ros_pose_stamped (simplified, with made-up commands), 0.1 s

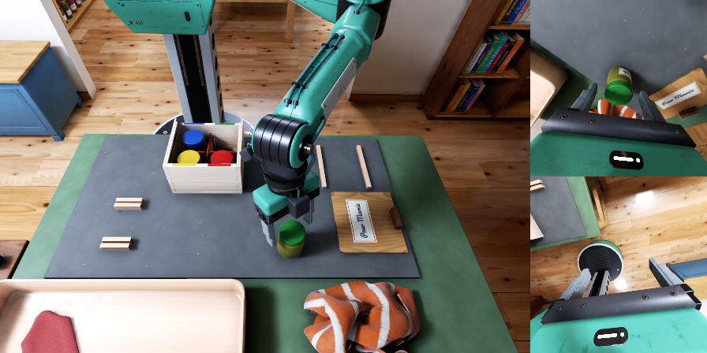R 405 -305 360, 0 0 -100, 0 -100 0, 110. L 754 359 87, 17 13 -98, -58 81 0, 78. Camera 1045 309 624, -61 0 -79, -2 100 1
right_pose: {position: {x: 0.4051, y: -0.3049, z: 0.3597}, orientation: {x: 1.000, y: 0.000, z: -0.002, w: 0.000}}
right_gripper: {position: 0.1100}
left_pose: {position: {x: 0.7543, y: 0.3593, z: 0.0867}, orientation: {x: -0.304, y: 0.947, z: 0.034, w: 0.103}}
left_gripper: {position: 0.0776}

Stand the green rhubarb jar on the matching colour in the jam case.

right_pose: {position: {x: 0.4048, y: -0.3050, z: 0.3598}, orientation: {x: 1.000, y: 0.000, z: -0.001, w: 0.000}}
left_pose: {position: {x: 0.7535, y: 0.3602, z: 0.0828}, orientation: {x: -0.304, y: 0.947, z: 0.034, w: 0.103}}
left_gripper: {position: 0.0377}
